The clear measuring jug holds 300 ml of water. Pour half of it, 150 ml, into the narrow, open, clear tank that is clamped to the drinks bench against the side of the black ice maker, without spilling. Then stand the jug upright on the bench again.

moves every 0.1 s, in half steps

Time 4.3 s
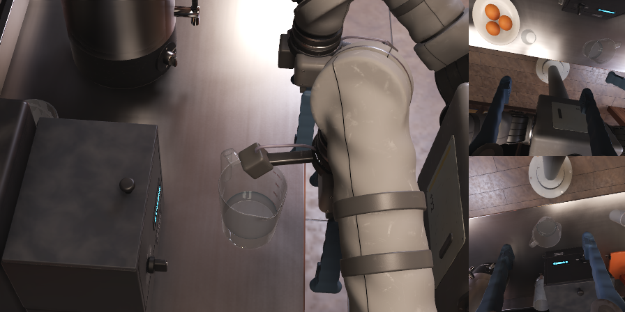C556 R531718413500600500495500400124e544678492 L532693352500600500504500600124e547666279

hold
R498504502498504498500
R495510506496508496500
R491520511491518489500
R486532519486528481500
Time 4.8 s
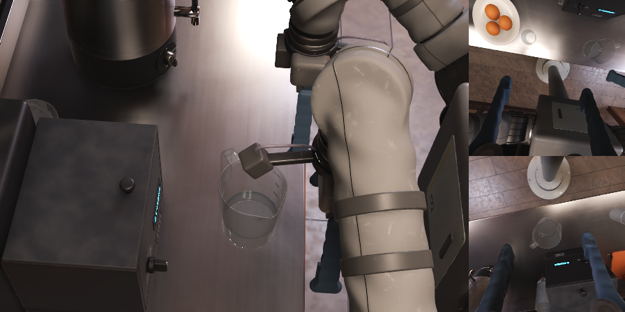C556 R530720414502600498491498400124e543680494 L532693352500600500504500600124e547666279

R484542525478540472500
R481548528471546465500
R484548527463548461500
R486548525460548456500
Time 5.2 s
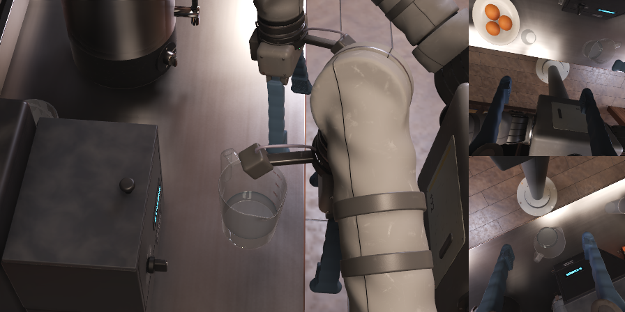C556 R528727418518596480466487407124e543695504 L532693352500600500504500600124e547666279

R488546523458544456500
R490544521456542454500
R490542519454540454500
R490542519454538454500
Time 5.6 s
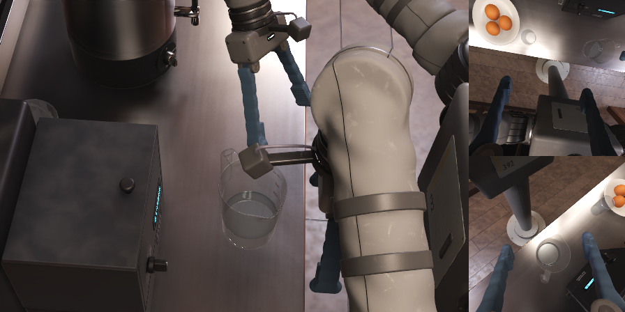C556 R526735422533580450439478424124e549715517 L532693352500600500504500600124e547666279

R486546521454538454500
R482550522452536454500
R476556526452538454500
R467562529454538454500
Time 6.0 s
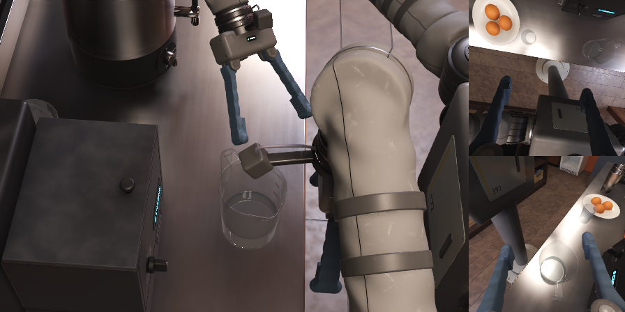C556 R523743426537553423419479446124e562731526 L532693352500600500504500600124e547666279

R461570533456540456500
R453578536460538458500e562550522
R451580536465536463500
R453574534473532467500
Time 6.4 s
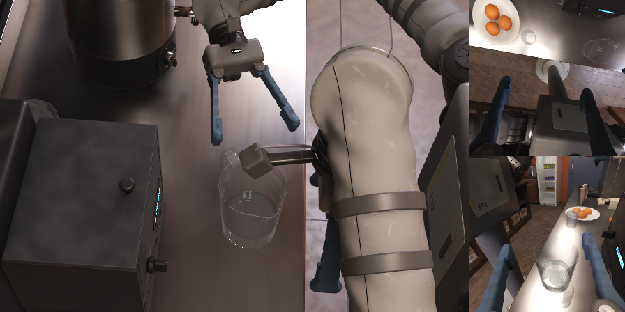C556 R516755432527523407405491470124e572740530 L532693352500600500504500600124e547666279

R461558527480524476500
R472542520487516485500
R483524511493510491500
R492512503
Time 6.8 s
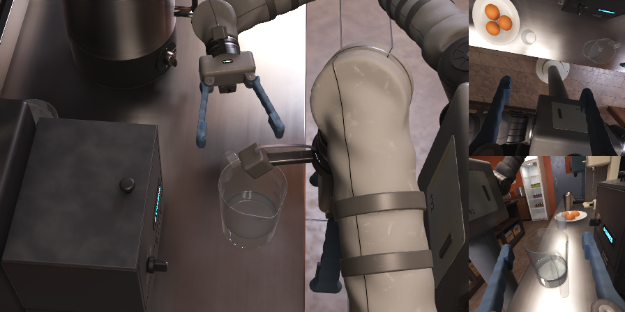C556 R510763436518511402402499482124e575745530 L532693352500600500504500600124e547666279

hold
hold
R500502500
R500510500
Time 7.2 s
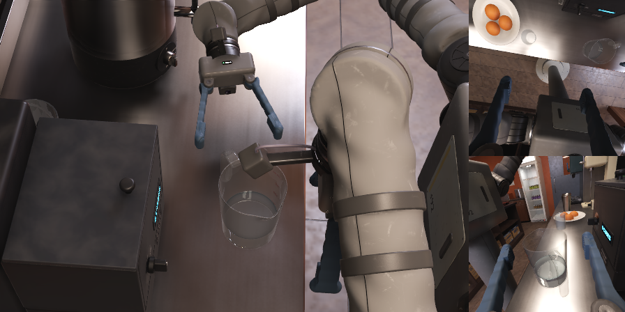C556 R510764436517510402402500483124e575745530 L532693352500600500504500600124e547666279

R498524500
R498550500
R498572498500498500500
R501588492500492500500
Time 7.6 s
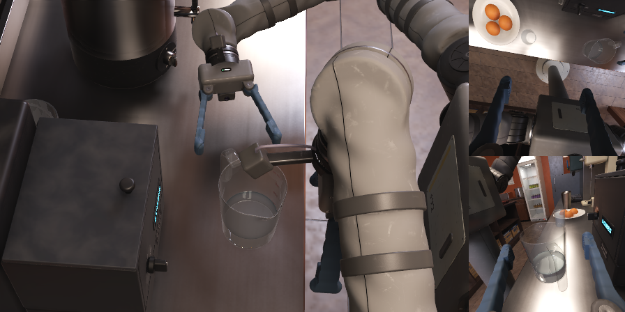C556 R509769436517510402402500483124e574747529 L532693352500600500504500600124e547666279

R505592484500486500500
R511590471502482500500e453538468
R516580457502480500500
R521562442502484500500
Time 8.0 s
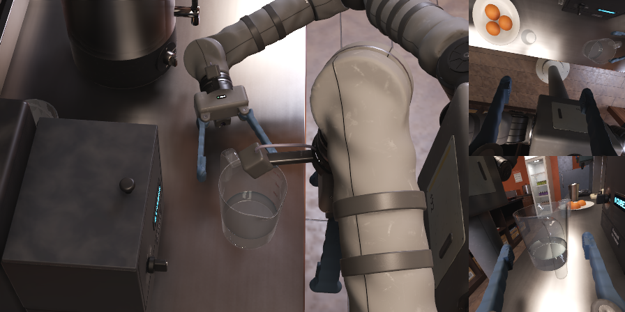C556 R511786432526510404404500473124e567754525 L532693352500600500504500600124e547666279

R522544436
R524526436
R521516442
R517508449
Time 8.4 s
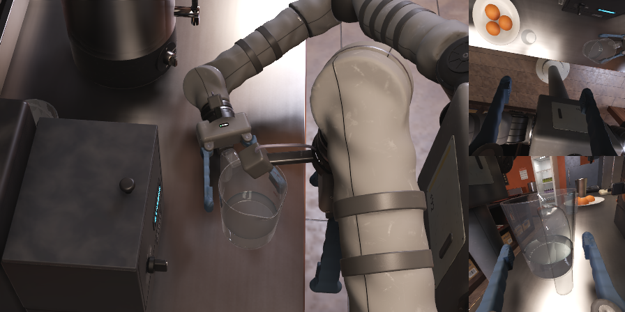C556 R514792421530511405405500469124e564759521 L532693352500600500504500600124e547666279

R514506457500500500500
R509502469
R506502478
hold
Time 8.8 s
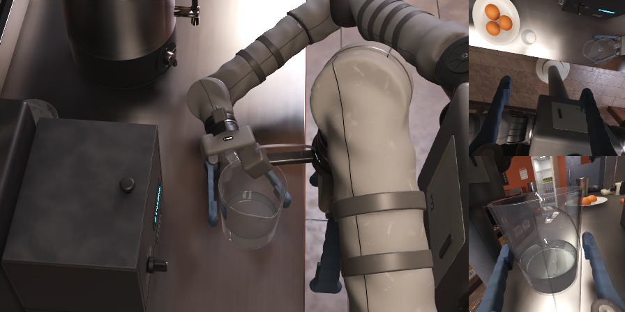C556 R516792415531511405405500469124e563761520 L532693352500600500504500600124e547666279

hold
hold
R500500500500500500460
R500500500500500500460
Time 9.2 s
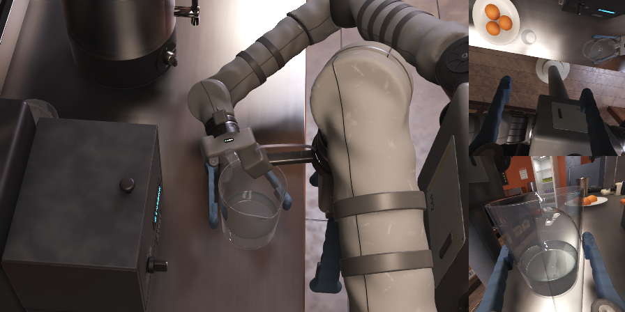C556 R516792414531511405405500469124e563761520 L532693352500600500504500600124e547666279

R500500500500500500460
hold
hold
R500500500500500500460
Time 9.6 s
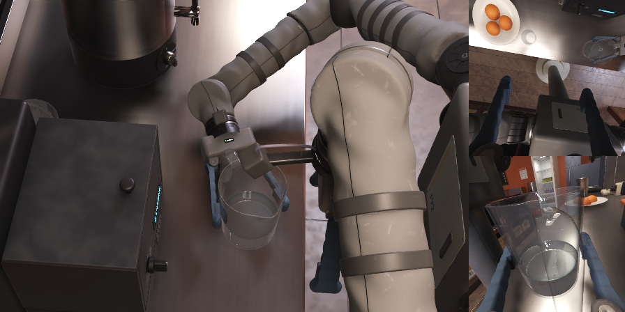C556 R517792414530511405405500469113e563761520 L532693352500600500504500600124e547666279

R500500500500500500490
R500500500500500500490
R500500500500500500490
hold
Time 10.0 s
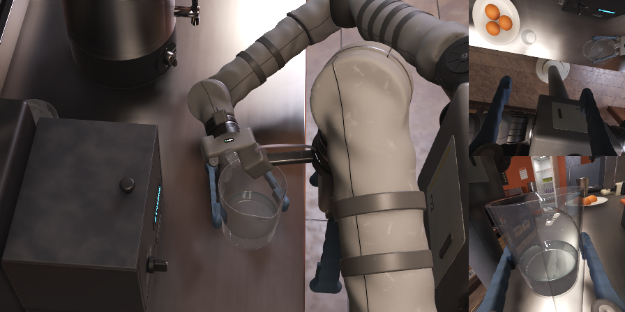C556 R516792414530511405405500469112e563761520 L532693352500600500504500600124e547666279

hold
hold
hold
R500490502
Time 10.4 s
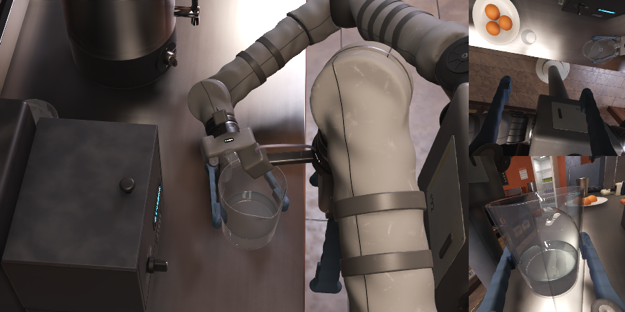C556 R516792414530511405405500469112e563761520 L532693352500600500504500600124e547666279

R498480504500502500500
R491462515502510500500
R481448532506518503500
R467444557510530505500
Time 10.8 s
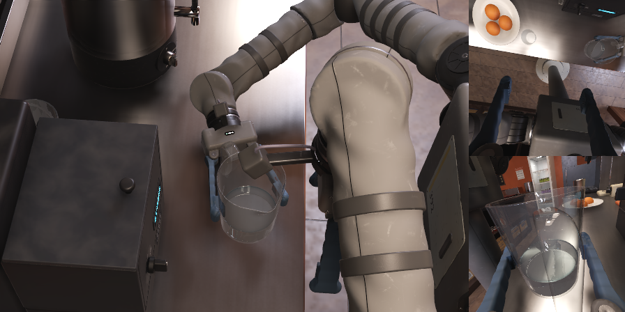C556 R515788416526512404404500474112e566758523 L532693352500600500504500600124e547666279

R457450578514540505500e573434555
R447460594518548504500e582430554
R443468601520550504500e584430546
R437470603522550502500
